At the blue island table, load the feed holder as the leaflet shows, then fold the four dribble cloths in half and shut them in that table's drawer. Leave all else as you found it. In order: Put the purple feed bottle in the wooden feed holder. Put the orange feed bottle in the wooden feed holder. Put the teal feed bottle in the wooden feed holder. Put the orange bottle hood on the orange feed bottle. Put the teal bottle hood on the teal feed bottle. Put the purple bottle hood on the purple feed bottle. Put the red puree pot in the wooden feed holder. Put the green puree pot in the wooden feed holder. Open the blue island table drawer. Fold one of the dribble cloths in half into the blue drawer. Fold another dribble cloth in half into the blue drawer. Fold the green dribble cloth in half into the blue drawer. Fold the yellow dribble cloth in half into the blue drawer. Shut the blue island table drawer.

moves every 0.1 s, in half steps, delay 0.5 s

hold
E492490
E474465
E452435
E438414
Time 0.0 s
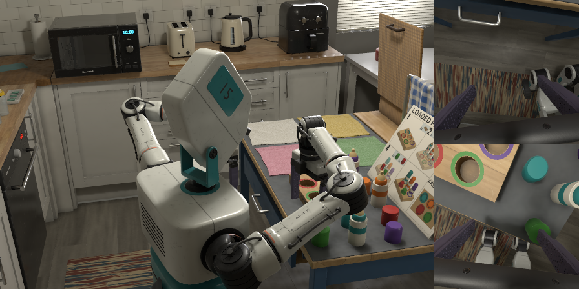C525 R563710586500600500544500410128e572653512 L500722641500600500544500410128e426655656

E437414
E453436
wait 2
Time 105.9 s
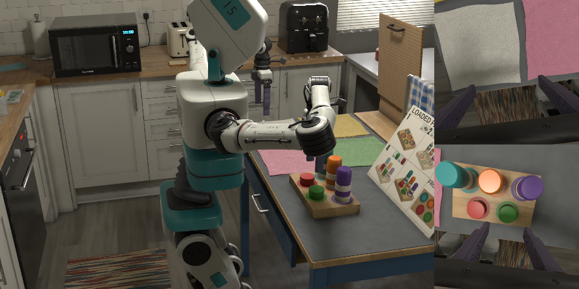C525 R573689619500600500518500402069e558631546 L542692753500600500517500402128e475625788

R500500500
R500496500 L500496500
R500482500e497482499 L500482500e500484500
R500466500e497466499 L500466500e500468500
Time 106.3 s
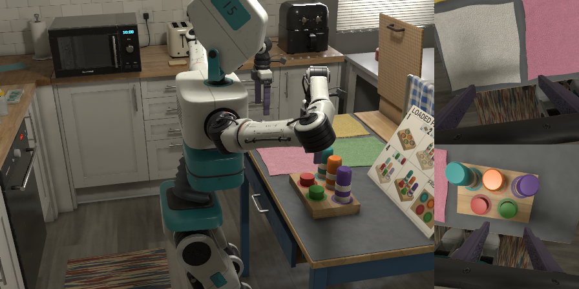C525 R572684619500600500518500402069e558629546 L542692753500600500517500402128e475625788

R500456500e500460500 L500456500e500458500
R500456500e500460500 L500456500e500458500
R500458500e500460500 L500458500e500460500
R500468500e499464498 L500468500e501464502
R500484500e499476498 L500484500e501476502
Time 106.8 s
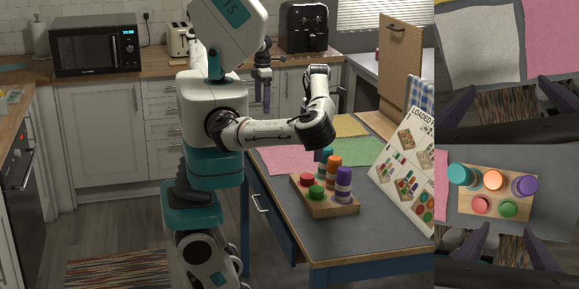C525 R572681619500600500518500402069e558628546 L542689753500600500517500402128e475624788

hold
hold
hold
hold
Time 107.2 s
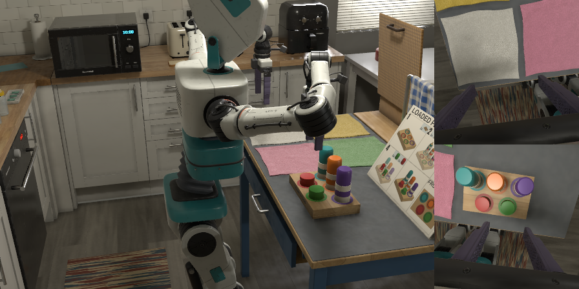C525 R572672619500600500518500402069e558619547 L542681753500600500517500402128e475615788

hold
B500500497
B499500490
B497500482
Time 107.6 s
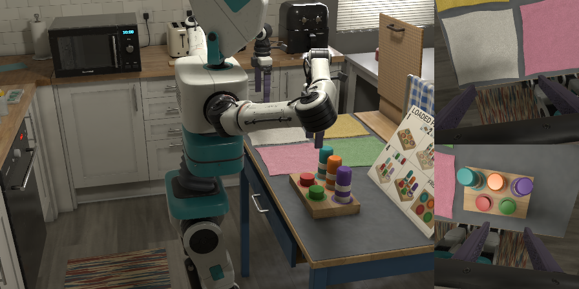C525 R572670619499600500518500402069e558616546 L542679753500600500517500402128e475612788

B496500474
R499500498 B495500466
L502500499 B494500459
R499500498 B493500452
B493501446
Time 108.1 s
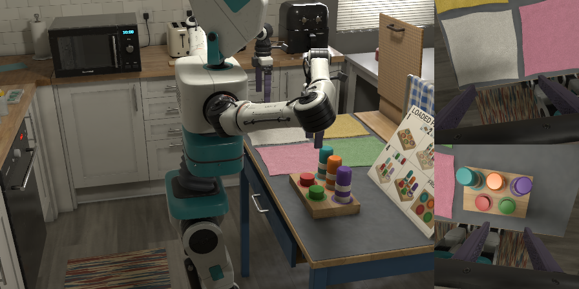C525 R571670618500600500516500401069e556616545 L543679752500600500516500401128e477612788

B492501440
L502500499 B491501435
B490500431
R499500498 B490500427
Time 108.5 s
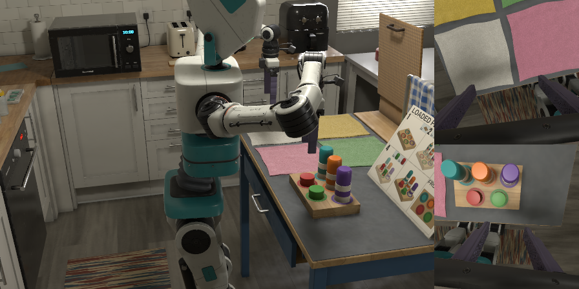C525 R566670610500600500508500400069e543616538 L549679747500600500508500400128e488612787

B490501424
B489501421
B489501420
B489501420
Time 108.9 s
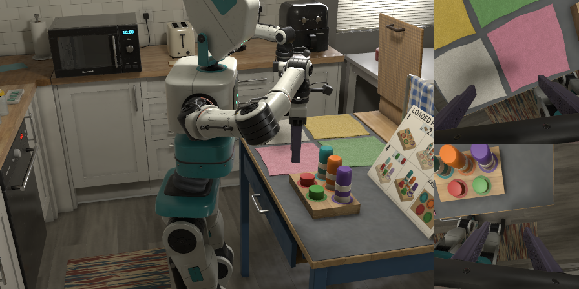C525 R551670594500600500488500401069e516616528 L563679731500600500488500401128e509611783

B489501420
B489501421
B489500423
B489500426
